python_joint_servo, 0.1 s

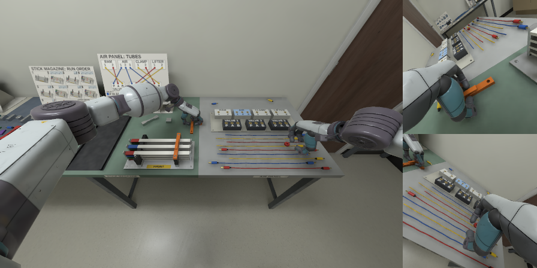R joints 101 91 -91 133 52 -55 54, 548 -402 971, -1 0 -100, 100 1 -1, 11, tips 24 36 133, 26 80 135, 9 54 92. L joints 98 27 -93 61 119 -57 -70, 834 57 822, 0 -1 -100, 1 100 -1, 14, tips 24 -34 133, 26 -82 135, 9 -55 93. Torso joints 475. Base. Head 0 48. Camera 198 0 1435, 67 0 -74, 0 -100 0
right.servo_j([1.767, 1.588, -1.582, 2.314, 0.911, -0.961, 0.936])
right.gripper.move(0.011)
right.move_thumb(0.024, 0.036, 0.133)
right.move_index(0.026, 0.080, 0.135)
right.move_middle(0.009, 0.054, 0.092)
left.servo_j([1.716, 0.465, -1.619, 1.066, 2.072, -0.993, -1.222])
left.gripper.move(0.014)
left.move_thumb(0.024, -0.034, 0.133)
left.move_index(0.026, -0.082, 0.135)
left.move_middle(0.009, -0.055, 0.093)
torso.move(0.475)
base.move(0.000, 0.000, 0.000)
head.move(-0.001, 0.836)

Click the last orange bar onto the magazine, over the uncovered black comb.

right.move_thumb(0.025, 0.036, 0.133)
left.servo_j([1.714, 0.464, -1.619, 1.065, 2.071, -0.992, -1.223])
left.move_thumb(0.024, -0.033, 0.134)
left.move_index(0.026, -0.083, 0.135)
left.move_middle(0.009, -0.054, 0.093)
head.move(0.000, 0.835)
